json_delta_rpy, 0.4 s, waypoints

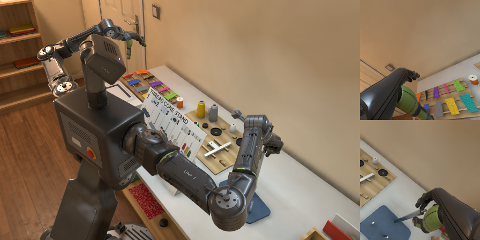R 373 -463 238, -1 0 -100, 97 -24 -1, 23, tips 15 28 124, 24 65 125, 6 65 125, -10 41 62, -21 39 57. L 542 371 331, 27 0 -96, -96 0 -27, 96, tips 15 12 123, 21 -106 124, 4 -106 125, -13 -107 122, -28 -104 102. Base. Camera -447 -720 1008, 62 49 -61, 64 -77 2

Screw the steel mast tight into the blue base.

{"right": {"position": {"x": 0.9, "y": 1.1, "z": 0.1}, "rotation": {"roll": 0.2, "pitch": -0.5, "yaw": 44.6}, "grip": 0.23, "thumb": {"thumb_x": 0.0, "thumb_y": 0.1, "thumb_z": 0.0}, "index": {"index_x": -0.4, "index_y": -0.3, "index_z": 0.0}, "middle": {"middle_x": 0.4, "middle_y": -0.3, "middle_z": 0.0}, "ring": {"ring_x": -0.1, "ring_y": 0.1, "ring_z": 2.9}, "little": {"little_x": -0.1, "little_y": 0.0, "little_z": 2.8}}, "left": {"position": {"x": 0.8, "y": 0.0, "z": -0.7}, "rotation": {"roll": 0.0, "pitch": 0.1, "yaw": 0.0}}, "base": {"forward": -0.1, "left": 0.0, "turn_left": 0.0}}
